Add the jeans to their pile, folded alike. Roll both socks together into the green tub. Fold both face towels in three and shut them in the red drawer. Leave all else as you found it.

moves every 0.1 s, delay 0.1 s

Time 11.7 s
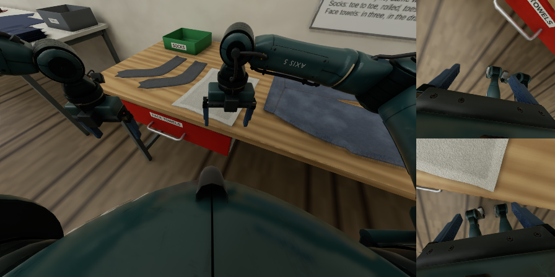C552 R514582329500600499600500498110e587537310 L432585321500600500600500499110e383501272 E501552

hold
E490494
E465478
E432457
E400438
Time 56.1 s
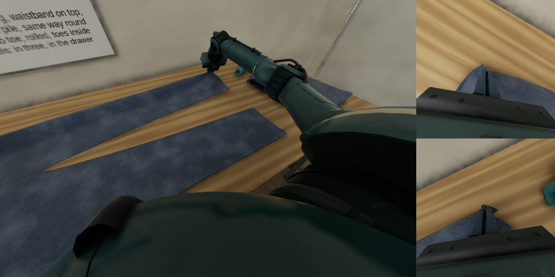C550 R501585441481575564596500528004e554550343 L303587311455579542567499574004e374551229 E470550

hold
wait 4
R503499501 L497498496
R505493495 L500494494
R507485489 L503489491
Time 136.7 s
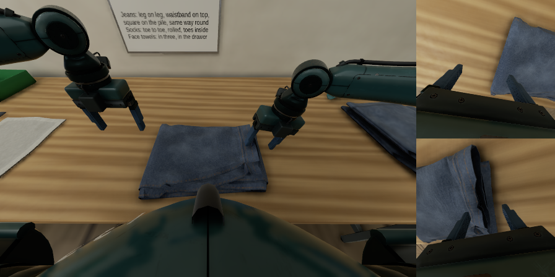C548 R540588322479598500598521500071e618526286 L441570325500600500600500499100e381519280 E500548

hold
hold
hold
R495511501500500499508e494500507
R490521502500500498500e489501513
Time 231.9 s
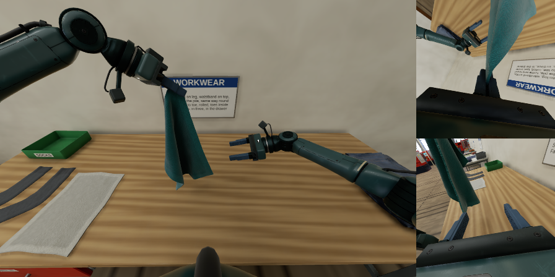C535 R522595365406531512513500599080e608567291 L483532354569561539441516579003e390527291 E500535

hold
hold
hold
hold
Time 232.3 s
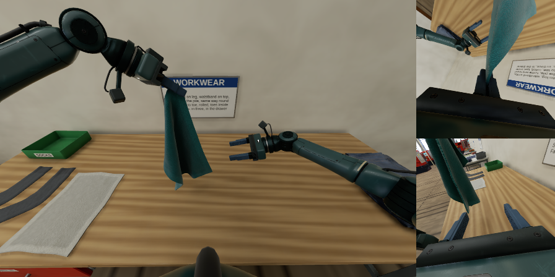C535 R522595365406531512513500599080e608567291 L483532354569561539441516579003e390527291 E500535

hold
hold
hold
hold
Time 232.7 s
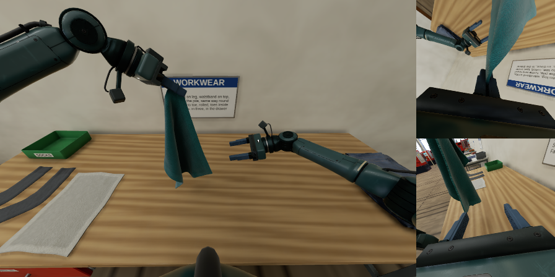C535 R522595365406531512513500599080e608566291 L483532354569561539441516579003e390527291 E500535

hold
hold
hold
hold
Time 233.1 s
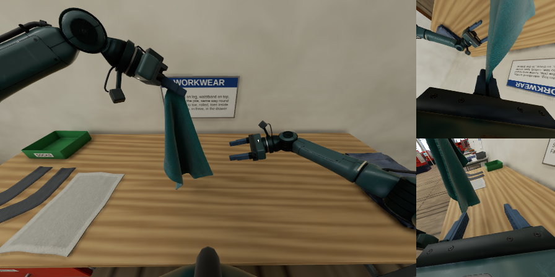C535 R522595365406531512513500599080e608566291 L483532354569561539441516579003e390527291 E500535

hold
hold
hold
hold
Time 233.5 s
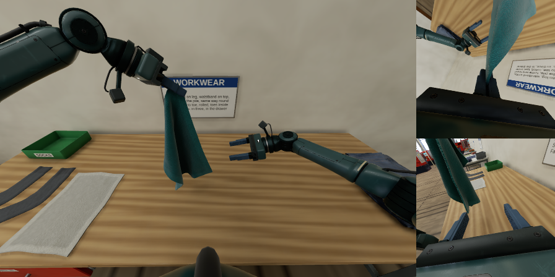C535 R522595365406531512513500599080e608567291 L483532354569561539441516579003e390527291 E500535

hold
hold
hold
hold
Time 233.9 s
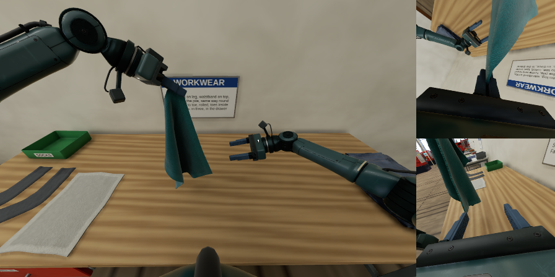C535 R522595365406531512513500599080e608567291 L483532354569561539441516579003e390527291 E500535

hold
hold
hold
hold
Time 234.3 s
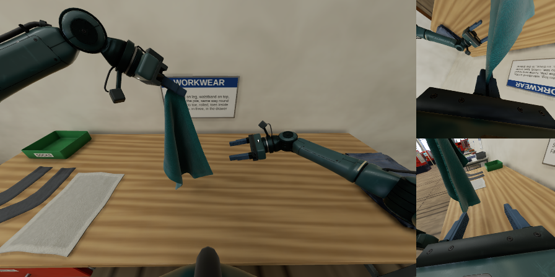C535 R522595365406531512513500599080e608567291 L483532354569561539441516579003e390527291 E500535

hold
hold
hold
hold
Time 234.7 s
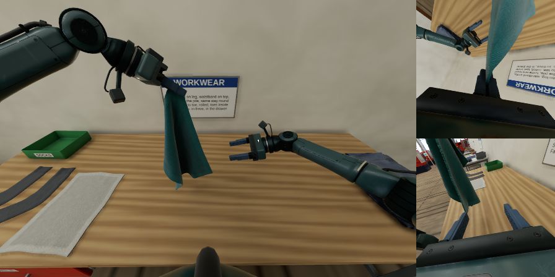C535 R522595365406531512513500599080e608567291 L483532354569561539441516579003e390527291 E500535

hold
hold
hold
hold
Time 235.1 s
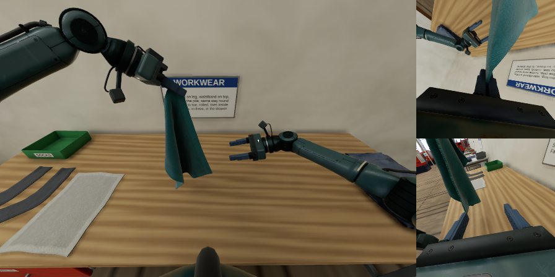C535 R522595365406531512513500599080e608567291 L483532354569561539441516579003e390527291 E500535

hold
hold
hold
hold
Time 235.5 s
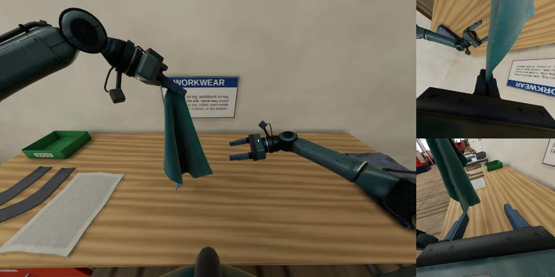C535 R522595365406531512513500599080e608567291 L483532354569561539441516579003e390527291 E500535

hold
R494505487500498500500e503508493
R488509475500496500497e505512489
R486512469500495500500e506511489
R487511470500495500500e506506491 L500500500
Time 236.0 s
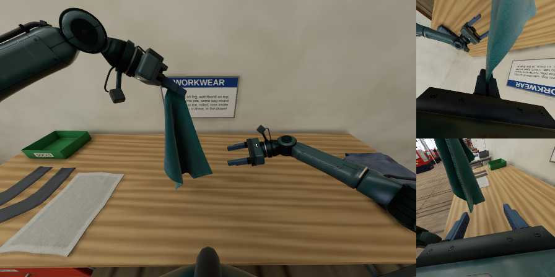C535 R518598356405531508509500600077e610570288 L483532354569561539441516579003e390527291 E500535

R487512470500495500500e505506491
R486511473500496500495e503506493
R481511483e497506500
R477509494500499500496e490506508
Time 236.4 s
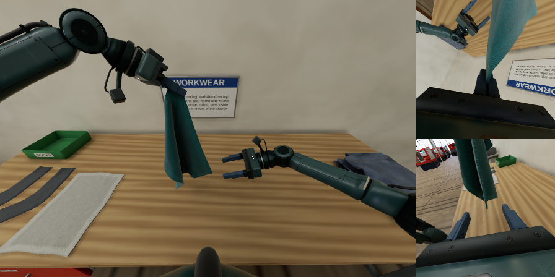C535 R512603346405531503504500600072e610573286 L483532354569561539441516579003e390527291 E500535

R474508500e485507511
R474509502500500500497e484507511
R474509501e484506511
R477508500
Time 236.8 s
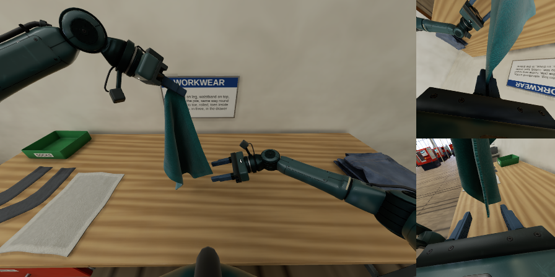C535 R502606346405531503503500600065e606575289 L483532354569561539441516579003e390527291 E500535

R486504501
R495502500
hold
R500500500500500500460
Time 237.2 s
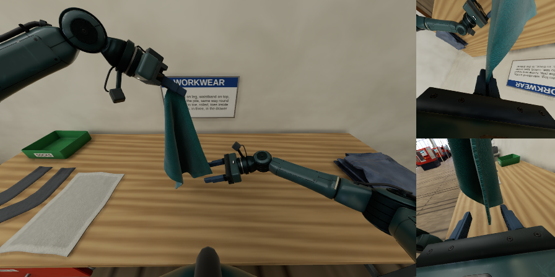C535 R497607346405531503503500600065e602576292 L483532354569561539441516579003e390527291 E500535

R500500500500500500460
R500500500500500500460
R500500500500500500460
R500500500500500500460
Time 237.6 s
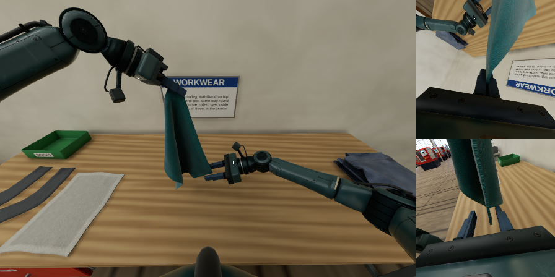C535 R497607346405531503503500600038e602576292 L483532354569561539441516579003e390527291 E500535

R500499500500500500466
hold
hold
hold
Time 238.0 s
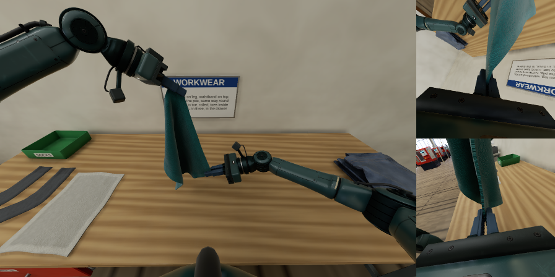C535 R497607346405531503503500600003e602576292 L483532354569561539441516579003e390527291 E500535

hold
hold
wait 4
R501500500500500499500 L499501500
R509497502500499495500 L496506499
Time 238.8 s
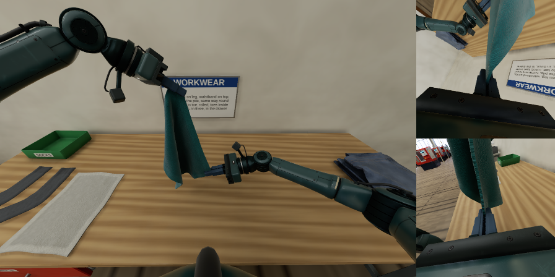C535 R497607346405531503503500600003e602576292 L483532354569561539441516579003e390527291 E500535

R519493505501498489500 L492511497500499501500
R524491506501497486500 L489514496
R524490506501497485500 L489514496500499501500
R524490506501498486500e507469506 L489514497
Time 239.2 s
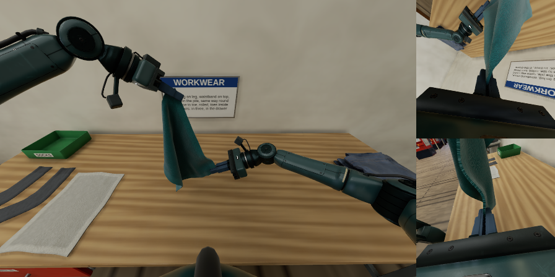C535 R503605347410543501501499600003e605569293 L480536353568562540440516578003e387529289 E500535

R523490506501498486500 L490514497499499501500
R524491505501497486500 L489515497499498501500
R524491505501497486500 L489514496
R524490506501497486500 L489513497500499500500
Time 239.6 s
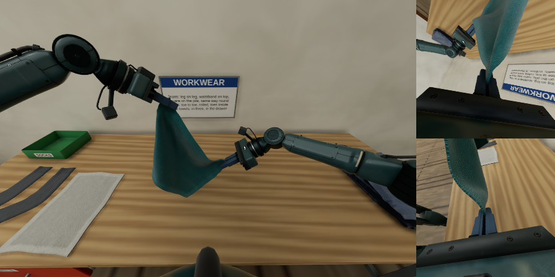C535 R514601350421561499496497600003e607557295 L475542352566563541438515577003e384532285 E500535

R523489506501497485500 L490515496500499500500
R520485506501498485500 L492519496500499501500
R517480506501498486500 L493524495500499501500
R515478507501497486500e492475507 L494527494500499501500
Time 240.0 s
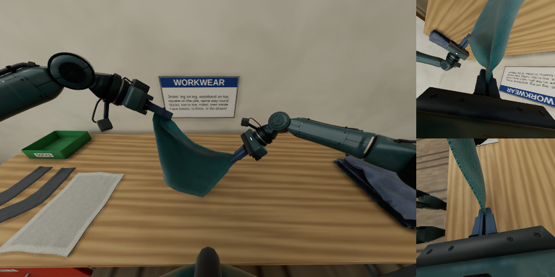C535 R523596352436576497492497600003e607548296 L471549351565563542437515576003e380535281 E500535

R515478507501497486500e491475507 L494527495500498500500
R515477507501497486500e490475506 L495526495
R515477506501497486500 L495527494500499501500
R515477506501498486500 L495526495500499501500
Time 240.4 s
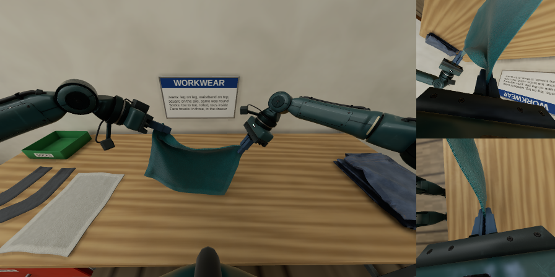C535 R530587355453588496488498599003e604538299 L469560348564563543435515574003e377540277 E500535

R515477506501498486500 L494526495500499501500
R516477507501497486500 L494527494500499501500
R515478506501497487500 L495525495500498500500
R510486504500498491500 L497516497
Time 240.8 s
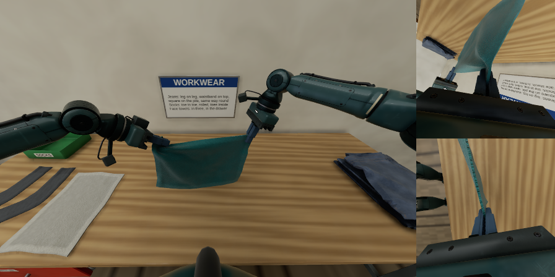C535 R537576358472596496484499599003e599529301 L466571346562564545433513573003e375543273 E500535

R505495502500500496500 L497506499
hold
hold
hold
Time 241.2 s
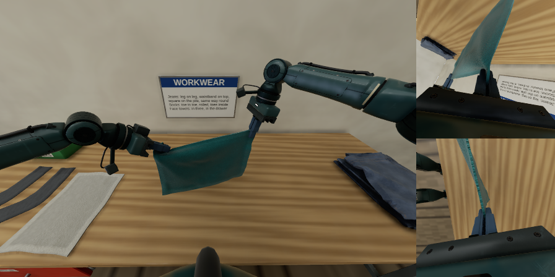C535 R538573359480598496482500598003e596526302 L466575345563563545433514573003e374545272 E500535

R503500501
hold
hold
hold
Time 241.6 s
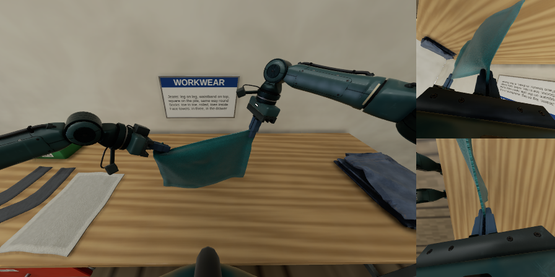C535 R538573359480598496482500598003e596526302 L466575345563563545433514573003e374545272 E500535

hold
hold
hold
hold
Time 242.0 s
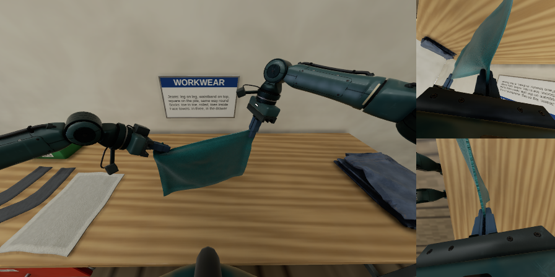C535 R538573359480598496482500598003e596526302 L466575345563563545433514573003e374545272 E500535

hold
hold
hold
hold
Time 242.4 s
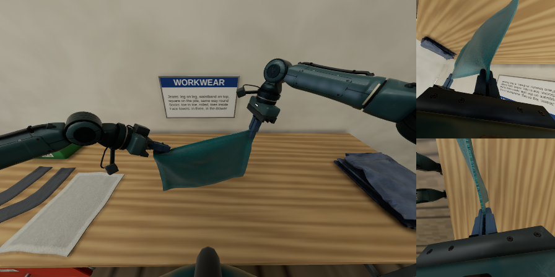C535 R538573359480598496482500598003e596526302 L466575345563563545433514573003e374545272 E500535

hold
hold
hold
hold
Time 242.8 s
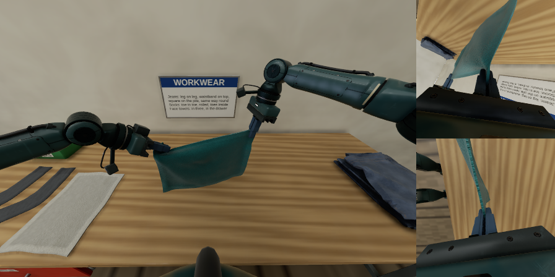C535 R538573359480598496482500598003e596526302 L466575345563563545433514573003e374545272 E500535

hold
hold
hold
hold
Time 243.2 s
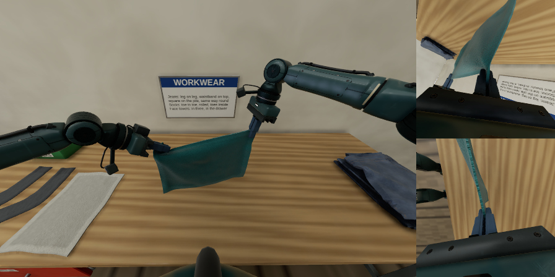C535 R538573359480598496482500598003e596526302 L466575345563563545433514573003e374545272 E500535

hold
hold
hold
hold
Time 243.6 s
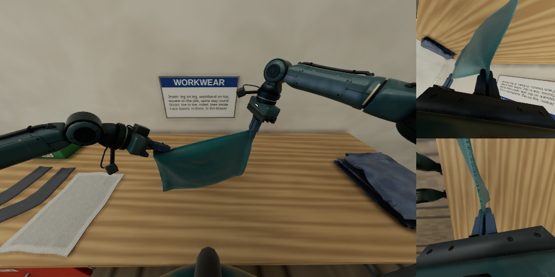C535 R538573359480598496482500598003e596526302 L466575345563563545433514573003e374545272 E500535

hold
hold
hold
hold
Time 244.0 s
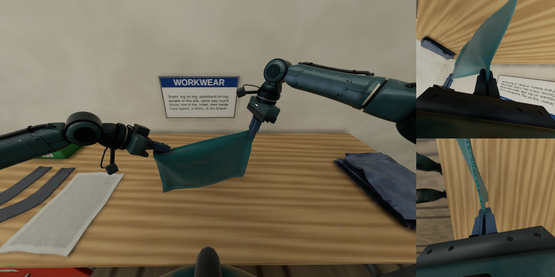C535 R538573359480598496482500598003e596526302 L466575345563563545433514573003e374545272 E500535

hold
hold
hold
hold
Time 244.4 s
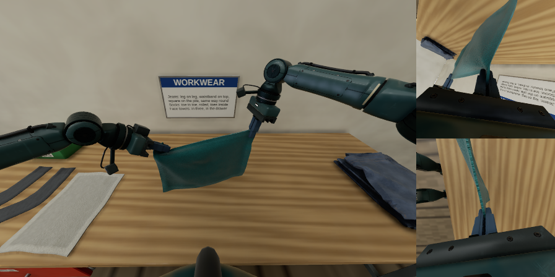C535 R538573359480598496482500598003e596526302 L466575345563563545433514573003e374545272 E500535

hold
hold
hold
hold
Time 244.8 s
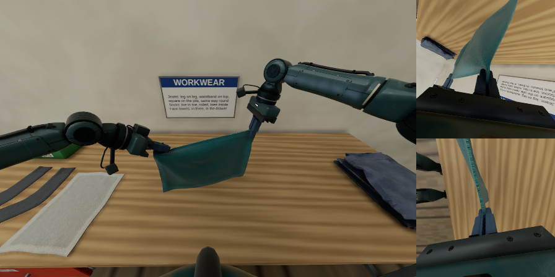C535 R538573359480598496482500598003e596526302 L466575345563563545433514573003e374545272 E500535

hold
B500499502
B502497511
B504492527
B507488544
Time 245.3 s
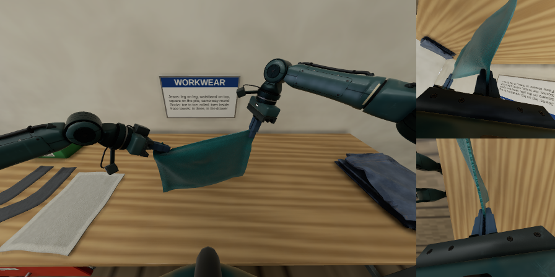C535 R538573359480598496482500598003e596526302 L466575345563563545433514573003e374545273 E500535

B509484557
B510481565
B510480568
B511481568
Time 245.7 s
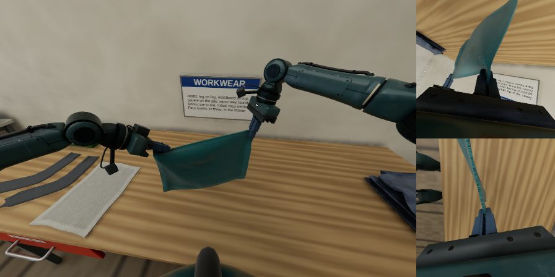C535 R538573359480598496482500598003e596526302 L466575345563563545433514573003e374545272 E500535

B510483562
B508486552
B506489539
B503494522
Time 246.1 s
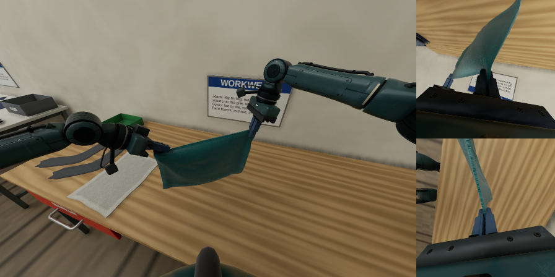C535 R538573359480598496482500598003e596526302 L466576345563563545433514573003e374545272 E500535

hold
hold
hold
hold
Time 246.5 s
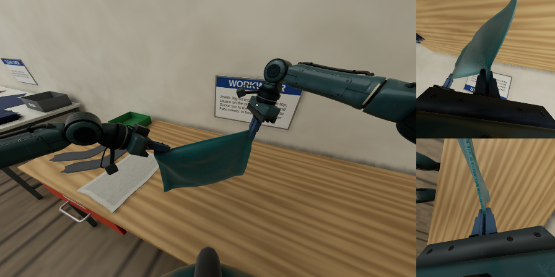C535 R538573359480598496482500598003e596526302 L466575345563563545433514573003e374545272 E500535

hold
R500500500500500500500 L500500500500500500500
hold
hold
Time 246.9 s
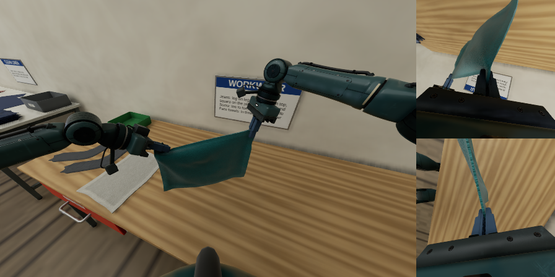C535 R538573359480598496482500598003e596526302 L466576345563563545433514573003e374545272 E500535

hold
hold
R504502504501495497500 L507501492499500502500
R508505508503490494500 L516504483
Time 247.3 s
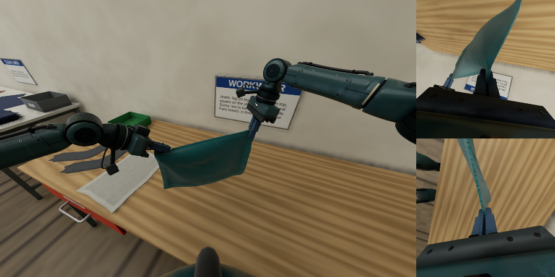C535 R538573359480598496482500598003e596526302 L467576345563563545433514573003e374545272 E500535

R509506509503488493500 L520505479499500503500
R508506509503488493500 L521505479
R508505510503488492500 L521504480498500502500
R508506509503488492500 L521505480498500502500
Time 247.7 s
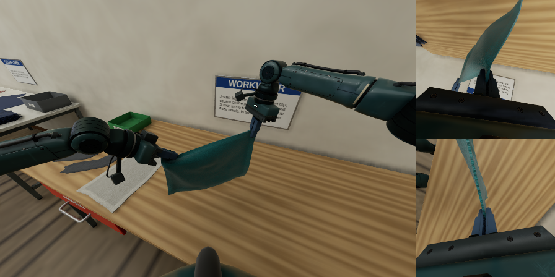C535 R541575362490599497466499594003e593526304 L475577337561565544433513573003e376545275 E500535

R508505509504488493500 L521505480499500502500
R508505510504488493500 L521505479499500502500
R508505510504488492500 L521505479499500502500
R507505509503488492500 L521505479498500502500
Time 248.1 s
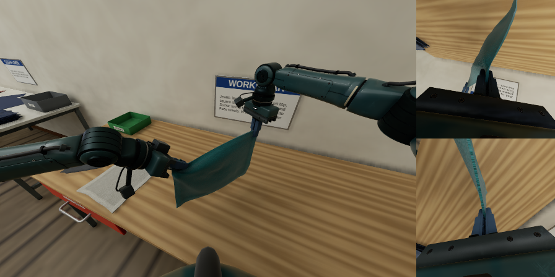C535 R544577366500600502450499587003e590526305 L484580329559568543433513573003e380546282 E500535

R505505507503488494500 L522506480498500502500
R503506506504488496500e501498499 L523507481
R502507505505488497500 L523508481499501502500
R501507504504488497500 L523507480498501502500
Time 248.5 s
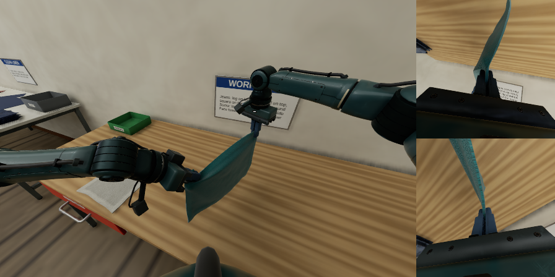C535 R546580369508599507435500576003e589526306 L494582321558570543432512572003e387547290 E500535

R500507504504488496500 L524508480498500502500
R500507504504488497500 L524508480498500502500
R500507504504488497500 L524508480498501502500
R501507505505488497500 L524507480498501503500
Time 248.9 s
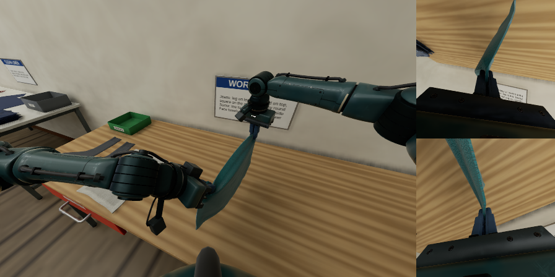C535 R546583370511598514423500563003e590527306 L504585313556571541432512572003e399550300 E500535

R501506505505488497500 L524508480
R500507505505489497500 L522509481498501502500
R497512506504493497500 L510514487
R493518507504497498500 L498520494498501501500
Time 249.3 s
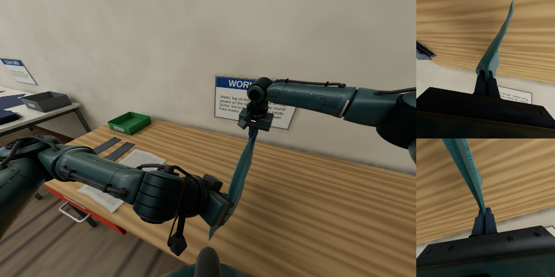C535 R545586371512597521413500549003e591528305 L514588307555573541431511572003e413552308 E500535

R491520508504499499500e492506505 L491523497498500501500
R492520508504499499500 L490523498
R492520508504499499500 L491522498
R491521508504500499500 L490523498498501501500
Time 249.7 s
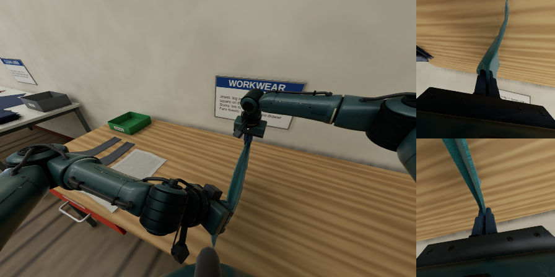C535 R542594373513596524411501545003e588531307 L513596307554573542430511571003e412557306 E500535

R488522510504500498500 L485525500
R484523512504500498500 L481526502498500501500
R481524513505501499500 L478526504
R482524513505501499500 L478527504
